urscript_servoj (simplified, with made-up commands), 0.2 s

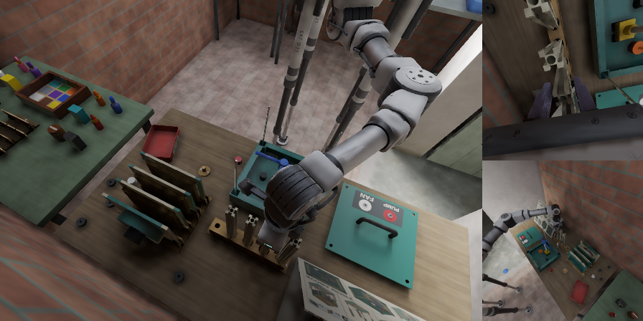R joints -36 94 90 64 86 92 62, 885 44 207, 0 -1 -100, -100 0 0, 36. Torso joints 669. Base. Camera 1059 35 748, -50 -22 -84, -45 89 3
servoj([-0.6314, 1.6492, 1.5752, 1.1209, 1.4935, 1.5982, 1.0790])
rq_move(171)
set_torso([0.669])
set_base([0.000, 0.000, 0.0000])

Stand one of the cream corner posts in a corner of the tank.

servoj([-0.6315, 1.6474, 1.5769, 1.1195, 1.4947, 1.5964, 1.0724])
rq_move(222)
